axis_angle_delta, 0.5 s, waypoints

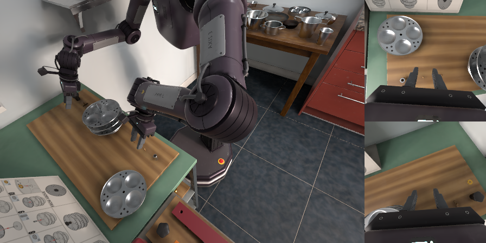R 610 -158 947, 53 6 -84, 11 -99 -1, 42. L 392 183 901, 49 4 -87, 23 -97 8, 36. Base. Camera 356 617 1460, -23 -59 -77, -88 46 -9

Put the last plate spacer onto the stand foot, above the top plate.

right position: 0.4 0.0 0.0; rotation: -0.21 -0.47 0.86 0.5
left position: -4.4 5.4 -3.0; rotation: 0.46 -0.10 0.88 11.1; gripper: 3.6
base: 0.0 0.0 0.0
